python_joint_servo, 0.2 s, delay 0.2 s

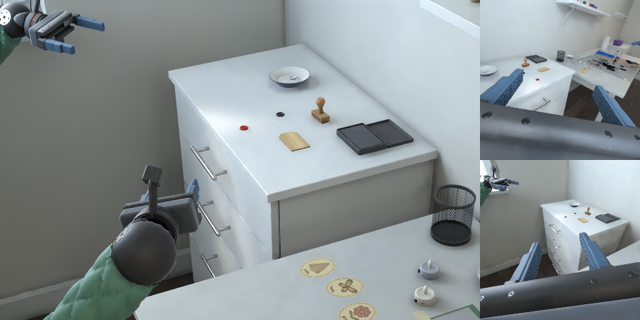R joints 5 33 26 120 105 -79 125, 624 -419 226, 46 87 -16, 88 -43 21, 60. L joints 2 31 16 131 -94 58 -36, 640 313 223, 66 -75 -7, -75 -65 -9, 110. Torso joints 648. Camera 351 -1475 928, 30 80 -51, 93 -37 -5
right.servo_j([0.090, 0.580, 0.450, 2.089, 1.831, -1.381, 2.189])
right.gripper.move(0.060)
left.servo_j([0.028, 0.533, 0.276, 2.279, -1.640, 1.005, -0.636])
left.gripper.move(0.110)
torso.move(0.648)

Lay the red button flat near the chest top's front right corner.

right.servo_j([0.159, 0.506, 0.343, 2.123, 1.633, -1.357, 1.474])
right.gripper.move(0.033)
left.servo_j([0.028, 0.533, 0.277, 2.279, -1.638, 1.005, -0.636])
